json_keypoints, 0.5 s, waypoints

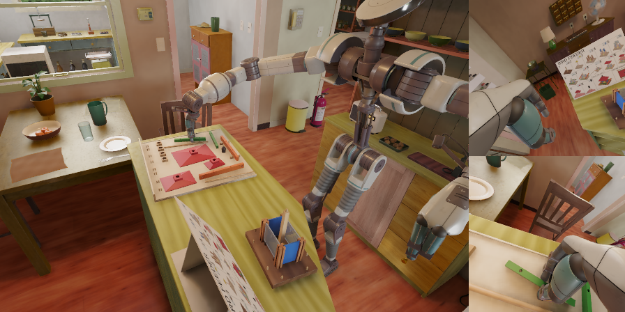R 682 -543 24, 9 25 -96, -32 -91 -26, 8, tips 21 26 156, 30 53 144, 8 56 142. L 579 633 347, 0 0 -100, -98 -20 0, 15, tips 21 -33 153, 23 -83 155, 8 -54 93. Base. Camera 1108 766 822, -40 -72 -56, -88 47 2
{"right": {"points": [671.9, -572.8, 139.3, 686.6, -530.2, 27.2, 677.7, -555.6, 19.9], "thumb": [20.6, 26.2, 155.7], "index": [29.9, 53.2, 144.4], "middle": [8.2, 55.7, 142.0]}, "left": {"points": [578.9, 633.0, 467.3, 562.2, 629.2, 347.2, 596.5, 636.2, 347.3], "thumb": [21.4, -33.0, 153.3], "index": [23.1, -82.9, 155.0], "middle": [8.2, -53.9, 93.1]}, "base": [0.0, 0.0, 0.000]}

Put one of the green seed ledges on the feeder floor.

{"right": {"points": [673.7, -563.9, 175.9, 686.3, -524.7, 62.7, 680.3, -543.1, 57.5], "thumb": [21.0, 38.6, 154.3], "index": [29.0, 46.2, 139.9], "middle": [7.3, 52.8, 139.9]}, "left": {"points": [579.1, 632.8, 467.4, 562.7, 629.1, 347.3, 596.5, 636.0, 347.4], "thumb": [21.3, -33.4, 153.3], "index": [22.8, -81.9, 154.9], "middle": [8.1, -54.0, 93.3]}, "base": [-0.1, 0.1, 0.000]}
